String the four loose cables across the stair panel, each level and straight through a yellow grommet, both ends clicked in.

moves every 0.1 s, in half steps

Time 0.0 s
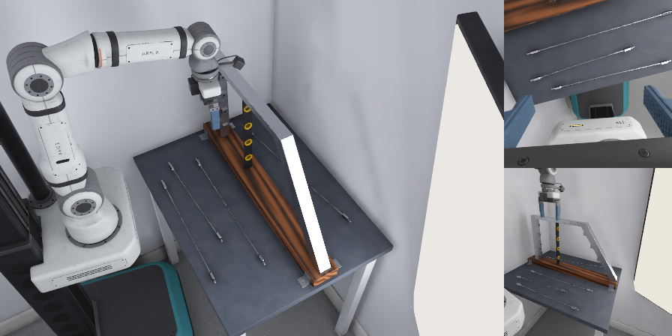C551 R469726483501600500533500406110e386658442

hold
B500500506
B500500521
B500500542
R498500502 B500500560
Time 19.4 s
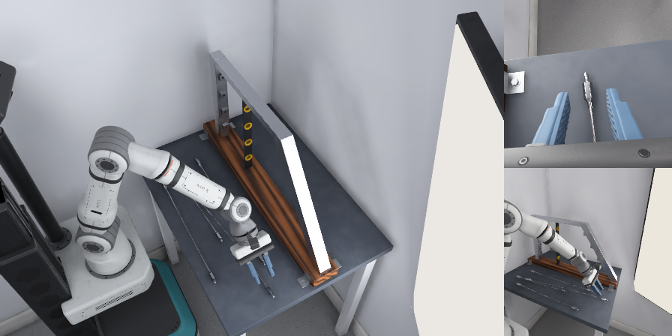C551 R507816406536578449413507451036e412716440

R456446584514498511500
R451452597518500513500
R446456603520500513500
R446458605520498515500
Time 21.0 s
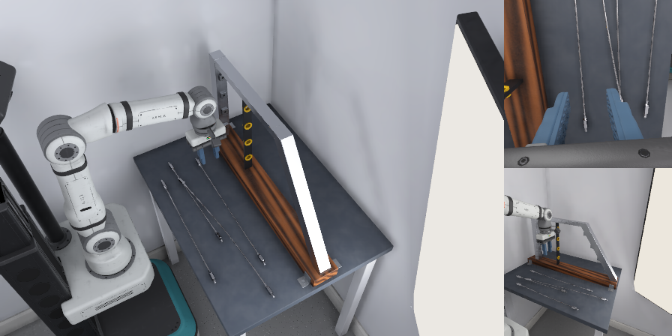C551 R463779490502600500415502448036e382711443

R448454607520500515500
R446454607522500516500
R446454605522498516500
R449454601520498513500
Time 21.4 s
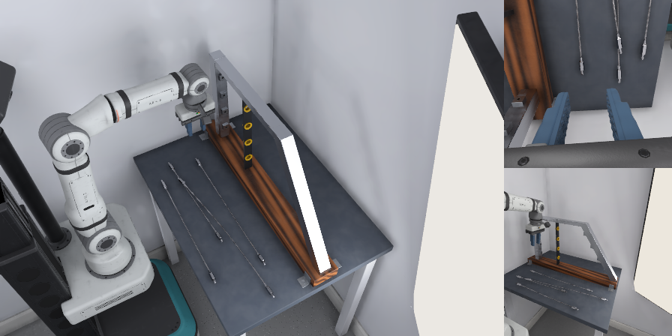C551 R452769511492599514415501447036e384711445

R454458596518498513500
R463466575514500511500
R475478551511500508500
R489488527
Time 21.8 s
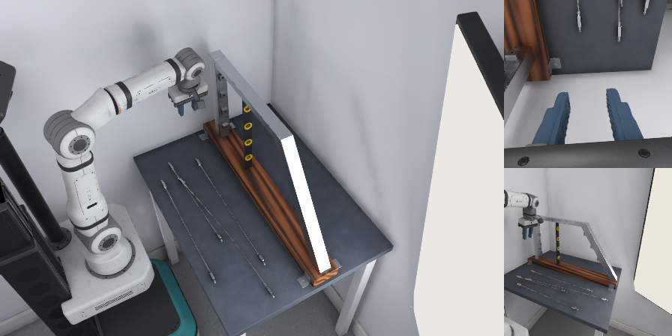C551 R446763525486596523416500446036e386711448

hold
hold
hold
hold
B499500500
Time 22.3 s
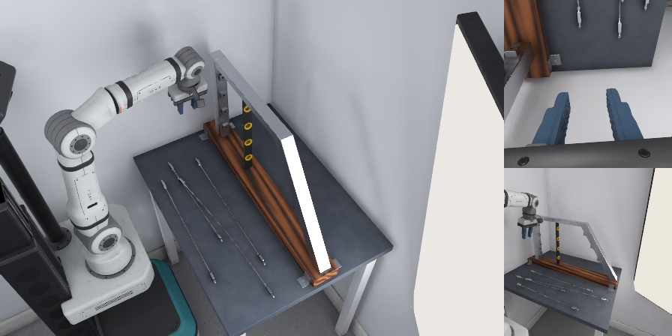C551 R445763525486596523416500446036e386711448

B492500500
B479500500
B466500500
B459500501
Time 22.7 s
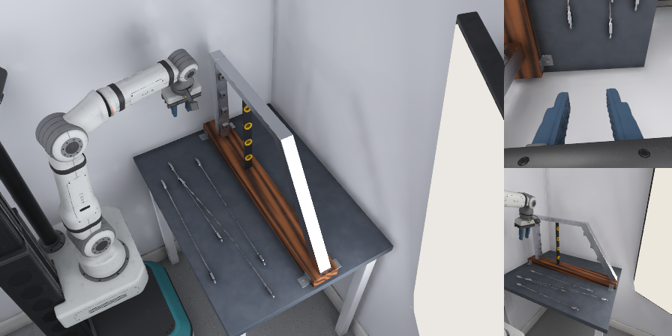C551 R439763522485596523416500447036e380711445

R498500500 B460500501
B468500501
B482500501
hold
